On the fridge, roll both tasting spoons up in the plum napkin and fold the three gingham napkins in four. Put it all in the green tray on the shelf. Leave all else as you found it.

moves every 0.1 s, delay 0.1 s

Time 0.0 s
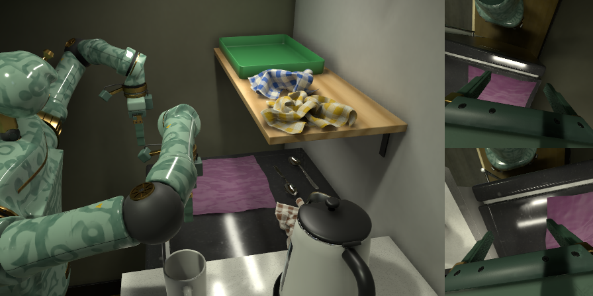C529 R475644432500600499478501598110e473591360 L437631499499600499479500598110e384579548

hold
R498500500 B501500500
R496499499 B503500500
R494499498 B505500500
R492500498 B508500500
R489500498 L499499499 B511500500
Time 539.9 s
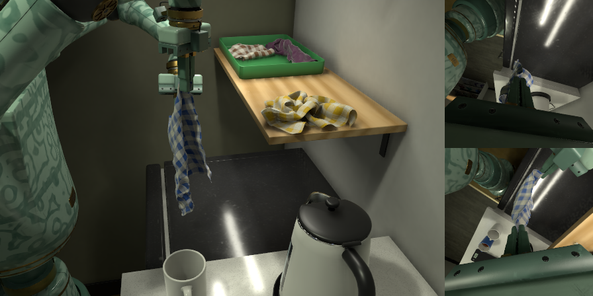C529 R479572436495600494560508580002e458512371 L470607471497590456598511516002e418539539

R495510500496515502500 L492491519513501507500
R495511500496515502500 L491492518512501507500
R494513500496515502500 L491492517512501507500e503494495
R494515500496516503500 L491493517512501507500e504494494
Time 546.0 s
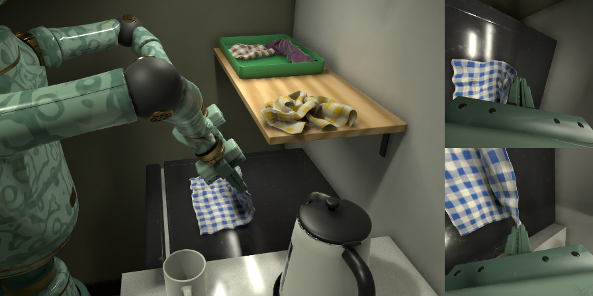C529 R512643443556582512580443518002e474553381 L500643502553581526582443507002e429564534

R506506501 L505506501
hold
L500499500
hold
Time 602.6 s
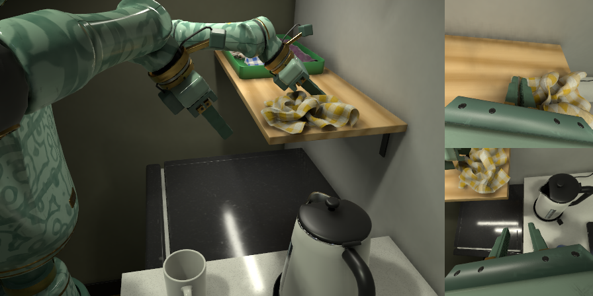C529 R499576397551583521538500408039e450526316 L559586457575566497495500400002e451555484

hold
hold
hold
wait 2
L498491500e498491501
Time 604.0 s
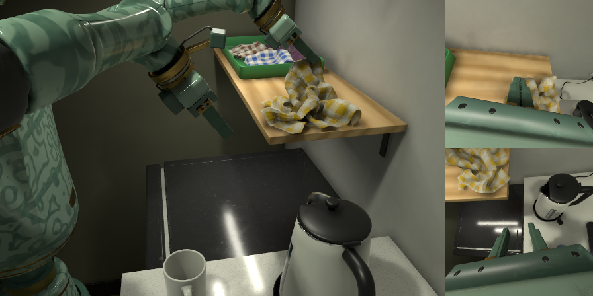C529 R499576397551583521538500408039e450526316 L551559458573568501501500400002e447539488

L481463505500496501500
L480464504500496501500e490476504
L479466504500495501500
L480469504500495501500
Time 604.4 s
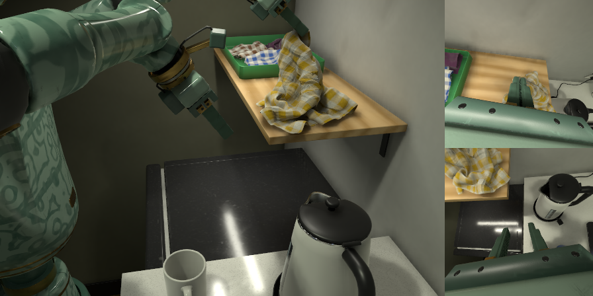C529 R499576397551583521538500408039e450525316 L543544460572569505507500400002e443530490

L482473504500496501500
L486480503500496500500
L489486502500497500500
L494493501
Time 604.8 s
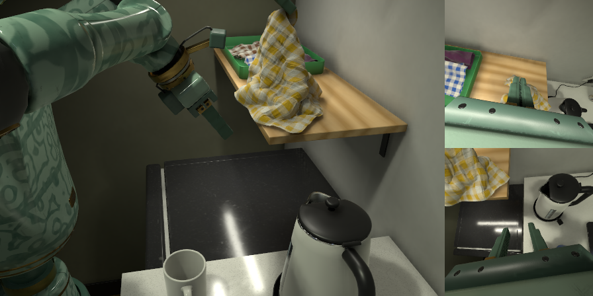C529 R499576397551583521538500408039e450525316 L537535461572569509512500401002e440524491

hold
hold
hold
hold
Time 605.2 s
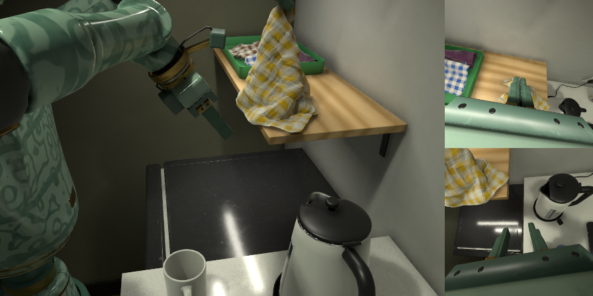C529 R499576397551583521538500408039e450525316 L536535462571569509513500401002e440524491

hold
L499499500
hold
hold
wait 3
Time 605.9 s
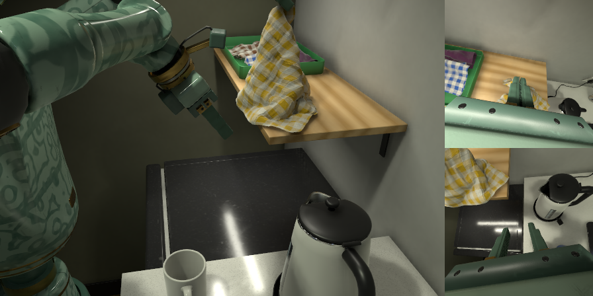C529 R499576397551583521538500408039e450525316 L536535462572569509513500401002e440524491

L491494502500497500500
L480487504501494501500
L469481506501492501500
L462480508501490502500e480477511
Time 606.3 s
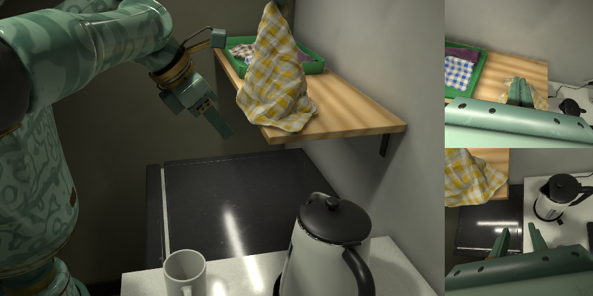C529 R499576397551583521538500408039e450525316 L529530463570569514519501402002e437520494

L458483509500489502500
L457487509498488503500
L456494510496489503500
L455500511495489504500
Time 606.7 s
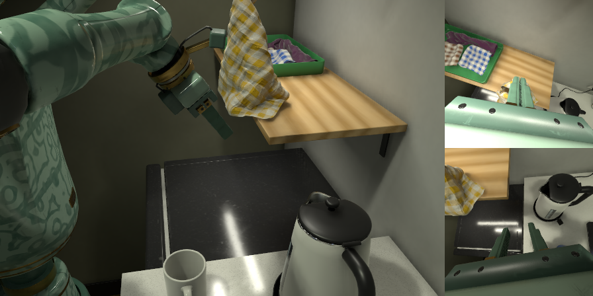C529 R499576397551583521538500408039e450526316 L512525467566572523534499406002e428511501

L452505512493490505500
L451508512491490506500
L454511511490489506500
L460512510490489507500
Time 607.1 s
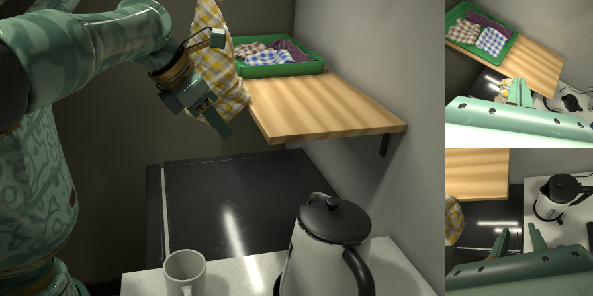C529 R499576397551583521538500408039e450526316 L493528472558578524548491412002e417506511

L468514508490489506500
L474515507490489506500
L477518506490488505500
L480520505489488504500e486499511
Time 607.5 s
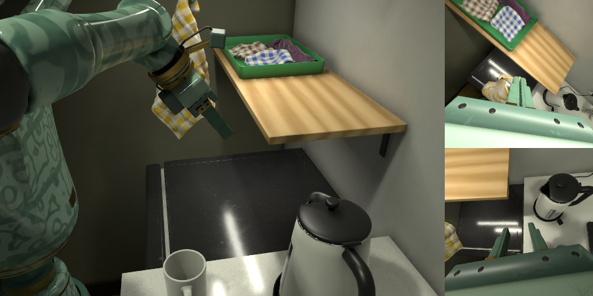C529 R499576397551583521538500408039e450526316 L481534475548585521562484423002e410505517

L482522504489487504500
L485523504490487504500
L487524504491487505500
L490524505491487505500
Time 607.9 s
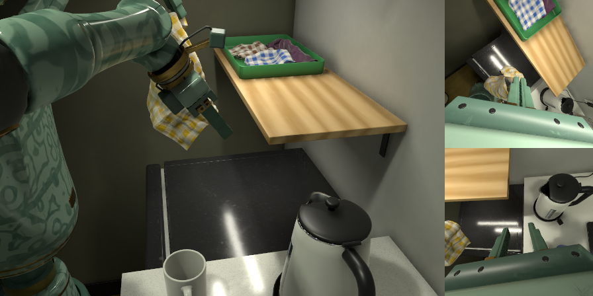C529 R499576397551583521538500408039e450526316 L475544477540590516576478439002e406506522

L493522505491488505500
L494521505492488505500
L495521504493487505500
L495521504493486505500
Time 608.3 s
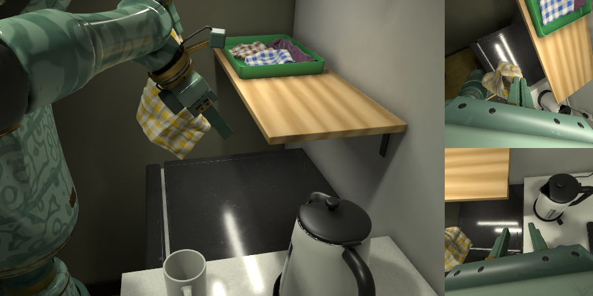C529 R499576397551583521538500408039e450526316 L472553479530595512587478456002e407508524

L496521504492486505500
L496520504493487504500
L497518503494488504500
L497516502494490504500
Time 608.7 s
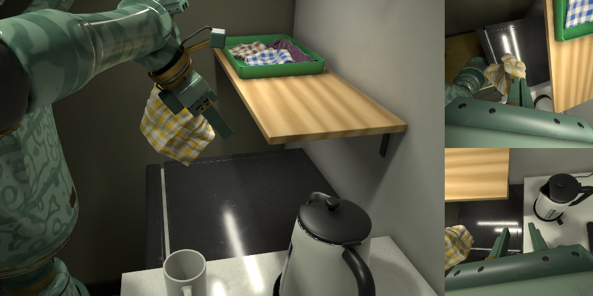C529 R499576397551583521538500408039e450526316 L471562480522597508595480476002e407511527

L498513501495492503500
L499508501497494502500
L499504501
L499501500
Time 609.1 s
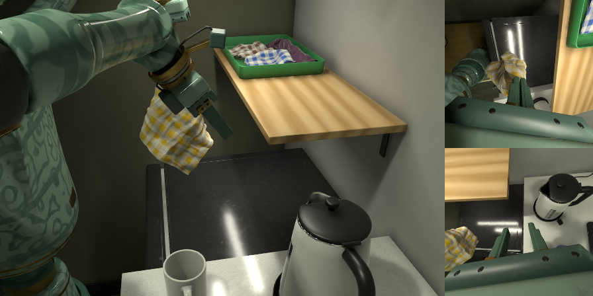C529 R499576397551583521538500408039e450526316 L470566481518598504597483485002e408512528

hold
hold
hold
hold
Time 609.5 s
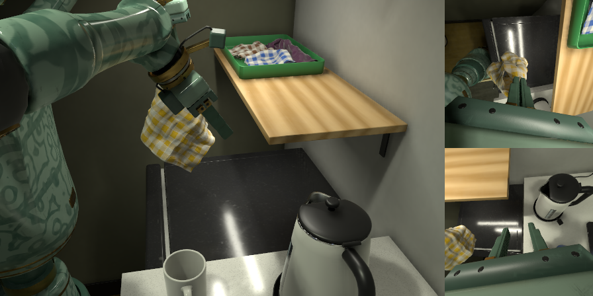C529 R499576397551583521538500408039e450526316 L470566481518598504597483485002e408512528

hold
hold
hold
hold
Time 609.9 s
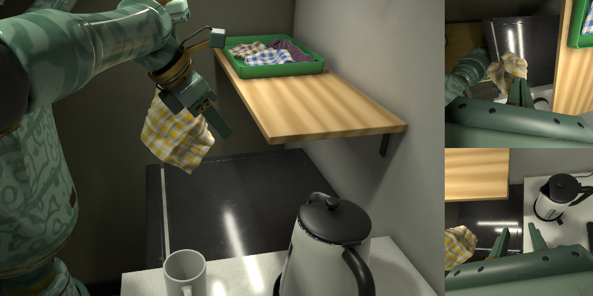C529 R499576397551583521538500408039e450526316 L470566481518598504597483485002e408512528

hold
hold
hold
hold
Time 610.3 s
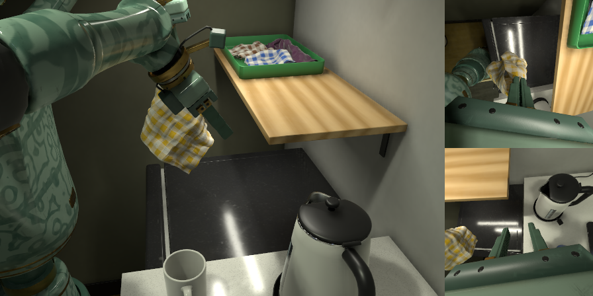C529 R499576397551583521538500408039e450526316 L470566481518598504597483485002e408512528

hold
hold
hold
hold
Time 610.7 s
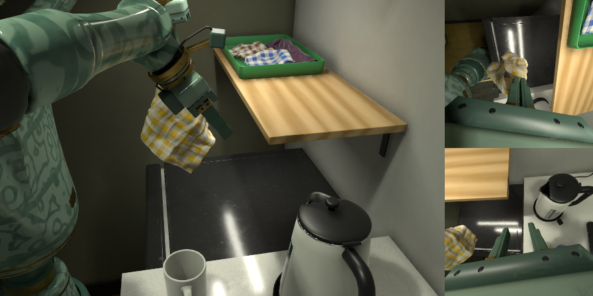C529 R499576397551583521538500408039e450526316 L470566481518598504597483485002e408512528

hold
hold
hold
hold
hold
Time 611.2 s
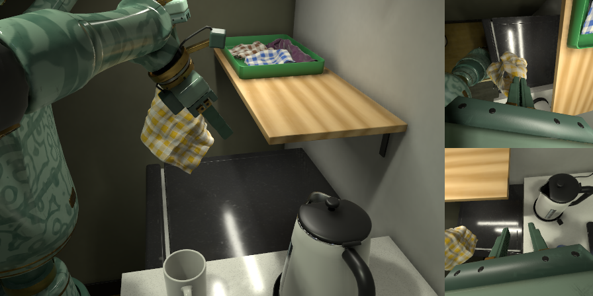C529 R499576397551583521538500408039e450526316 L470566481518598504597483485002e408512528

hold
hold
hold
hold
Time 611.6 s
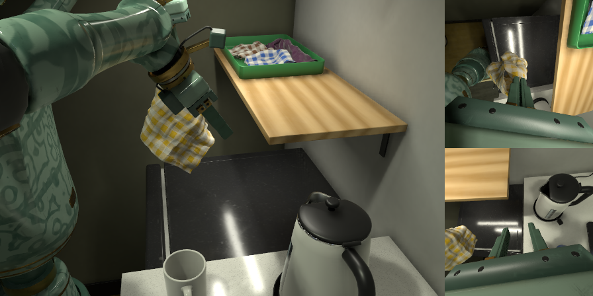C529 R499576397551583521538500408039e450526316 L470566481518598504597483485002e408512528

hold
L500499500498491499500
L500499500496481499500
L499500500495471499500
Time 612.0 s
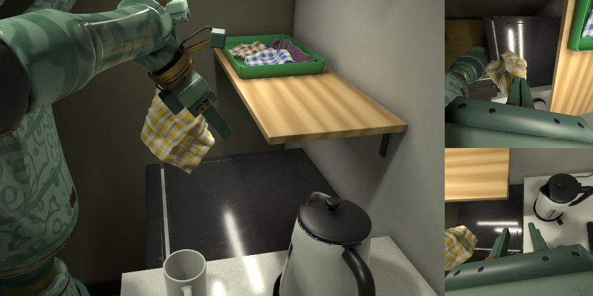C529 R499576397551583521538500408039e450526316 L470566481518598504598482498002e407511527

L499500499493465498500e498495497
L499499499493461498500e500500500
L499500500492461498500e501502501
L500500501492461498500e501502501
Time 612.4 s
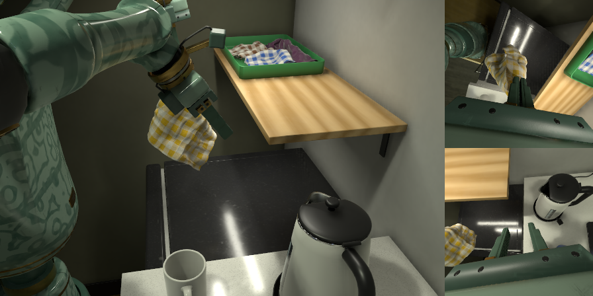C529 R499576397551583521538500408039e450526316 L470566481518598505585482550002e407510527

L500499500492460498500e500501501
L499499500492460498500e501502501
L499499500493461498500e500500500
L500500500493461498500e500500500
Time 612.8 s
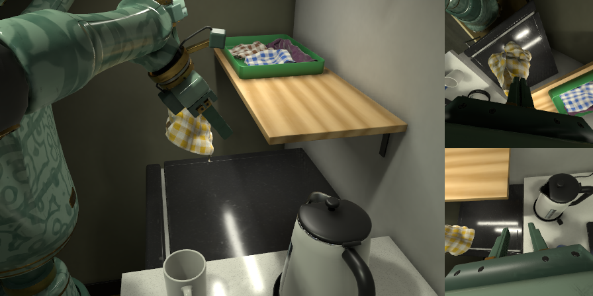C529 R499576397551583521538500408039e450526316 L470566481518598505543488589002e407511527

L500500500492461498500e500500500
L499500499492461498500e499499500
L499499500492460498500e500500501
L499499500492460498500e500500500
